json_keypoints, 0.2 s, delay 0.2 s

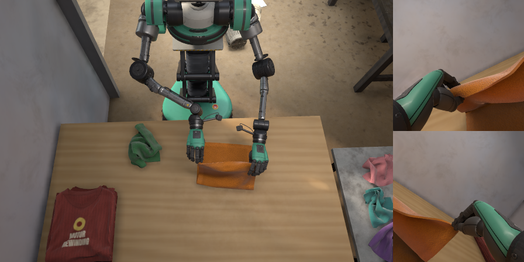R 732 -5 973, 65 -1 -76, 76 -2 65, 0, tips 14 46 125, 23 48 125, 5 51 128, -13 47 121, -28 49 109. L 774 228 913, 62 -23 -75, -78 -4 -63, 1, tips 17 -40 123, 21 -57 125, 4 -57 124, -13 -53 122, -28 -55 109. Base. Camera 1116 -27 2176, -40 1 -92, 2 100 0
{"right": {"points": [654.3, -3.9, 1064.5, 724.1, -5.2, 966.4, 739.3, -5.6, 979.3], "thumb": [13.7, 45.6, 124.8], "index": [23.3, 48.0, 125.0], "middle": [4.5, 51.0, 128.3], "ring": [-12.8, 47.3, 121.2], "little": [-27.8, 48.8, 109.3]}, "left": {"points": [700.0, 255.0, 1003.7, 765.7, 227.2, 906.6, 782.2, 228.0, 919.8], "thumb": [16.6, -40.5, 122.7], "index": [21.4, -56.7, 124.9], "middle": [4.3, -56.6, 124.0], "ring": [-12.5, -53.3, 122.0], "little": [-27.6, -54.7, 109.4]}, "base": [0.0, 0.0, 0.000]}

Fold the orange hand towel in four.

{"right": {"points": [611.7, 0.9, 1036.1, 682.4, -1.3, 938.7, 697.5, -1.9, 951.7], "thumb": [17.2, 69.1, 115.1], "index": [19.2, 35.3, 119.3], "middle": [4.9, 39.9, 122.2], "ring": [-12.8, 47.1, 121.1]}, "left": {"points": [671.8, 258.1, 985.9, 738.2, 231.6, 888.9, 753.9, 231.4, 901.9], "thumb": [16.4, -46.5, 120.5], "index": [20.2, -52.4, 123.8], "middle": [4.3, -57.2, 123.6], "ring": [-12.6, -54.1, 122.0], "little": [-27.5, -54.7, 109.4]}, "base": [-0.2, -0.2, 0.000]}
